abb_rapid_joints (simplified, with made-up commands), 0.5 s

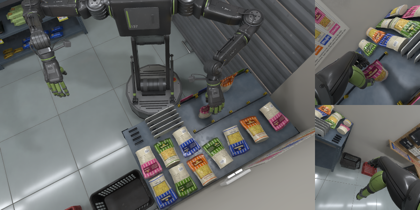R joints 78 93 -63 121 88 -68 19, 401 -379 244, -1 1 -100, 98 19 -1, 96, tips 15 -12 123, 21 106 124, 4 106 125, -13 107 122, -28 104 102. L joints 88 70 -96 115 52 -65 67, 490 322 121, 0 0 -100, -98 -20 0, 46, tips 15 -16 124, 21 -77 125, 4 -77 125, -13 -77 122, -27 -79 110. Torso joints 464. Base. Camera 915 100 1170, -39 -4 -92, 1 100 -4
T_ROB_R: MoveAbsJ [78.2,92.7,-62.5,120.8,87.5,-68.3,19.1], v10, fine, tool0;
T_ROB_R: g_MoveTo 96.0;
T_ROB_R: Set_thumb [15.0,-12.1,123.1];
T_ROB_R: Set_index [21.1,105.7,124.2];
T_ROB_R: Set_middle [4.0,106.4,125.3];
T_ROB_R: Set_ring [-12.5,106.8,121.6];
T_ROB_R: Set_little [-28.2,104.4,102.2];
T_ROB_L: MoveAbsJ [87.9,70.0,-96.5,115.3,52.0,-64.7,66.7], v10, fine, tool0;
T_ROB_L: g_MoveTo 45.9;
T_ROB_L: Set_thumb [14.9,-16.4,124.2];
T_ROB_L: Set_index [20.8,-77.2,125.5];
T_ROB_L: Set_middle [4.1,-77.3,125.4];
T_ROB_L: Set_ring [-12.6,-77.0,121.9];
T_ROB_L: Set_little [-27.2,-79.1,109.7];
Set_torso [463.5];
Set_base [0.0,0.0,0.0];

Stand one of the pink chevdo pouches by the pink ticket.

T_ROB_R: Set_thumb [14.9,-12.0,123.1];
T_ROB_R: Set_index [21.1,105.6,124.3];
T_ROB_R: Set_middle [3.9,106.3,125.3];
T_ROB_R: Set_ring [-12.6,106.7,121.6];
T_ROB_R: Set_little [-28.2,104.3,102.2];
T_ROB_L: MoveAbsJ [86.2,69.7,-96.9,114.8,50.0,-63.2,68.0], v30, fine, tool0;
T_ROB_L: g_MoveTo 46.1;
T_ROB_L: Set_thumb [15.3,-15.9,124.5];
T_ROB_L: Set_middle [4.1,-77.9,125.3];
T_ROB_L: Set_ring [-12.6,-77.2,121.9];
T_ROB_L: Set_little [-27.1,-79.3,109.7];
Set_base [0.2,0.1,0.0];
